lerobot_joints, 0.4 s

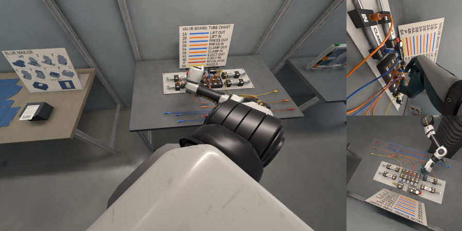R joints -14 53 98 -4 -75 34, 331 -629 126, -33 -58 -74, 87 -50 1, 10, tips 18 30 107, 18 65 107, 6 43 74, -10 40 66, -21 39 59. Torso joints 429. Base. Head -45 60. Camera 38 -53 695, 35 -35 -87, -71 -71 0
{"j1.pos": -14.1, "j2.pos": 52.7, "j3.pos": 98.0, "j4.pos": -3.9, "j5.pos": -74.6, "j6.pos": 34.4, "grip.pos": 10, "thumb_x.pos": 17.7, "thumb_y.pos": 29.5, "thumb_z.pos": 106.6, "index_x.pos": 17.5, "index_y.pos": 64.8, "index_z.pos": 107.4, "middle_x.pos": 6.5, "middle_y.pos": 43.4, "middle_z.pos": 73.9, "ring_x.pos": -9.8, "ring_y.pos": 40.1, "ring_z.pos": 66.2, "little_x.pos": -21.4, "little_y.pos": 39.0, "little_z.pos": 59.2, "t1.pos": 429.0, "forward.pos": 0.0, "left.pos": 0.0, "turn_left.pos": 0.0, "pan.pos": -44.9, "tilt.pos": 60.0}

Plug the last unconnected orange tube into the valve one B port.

{"j1.pos": -16.4, "j2.pos": 53.9, "j3.pos": 101.3, "j4.pos": -3.1, "j5.pos": -76.9, "j6.pos": 36.3, "grip.pos": 10, "thumb_x.pos": 17.9, "thumb_y.pos": 29.6, "thumb_z.pos": 106.6, "index_x.pos": 17.2, "index_y.pos": 64.5, "index_z.pos": 107.3, "middle_x.pos": 6.5, "middle_y.pos": 43.5, "middle_z.pos": 74.1, "ring_x.pos": -9.9, "ring_y.pos": 40.1, "ring_z.pos": 66.0, "little_x.pos": -20.9, "little_y.pos": 39.1, "little_z.pos": 59.0, "t1.pos": 429.0, "forward.pos": 0.0, "left.pos": -0.1, "turn_left.pos": 0.0, "pan.pos": -44.9, "tilt.pos": 60.0}
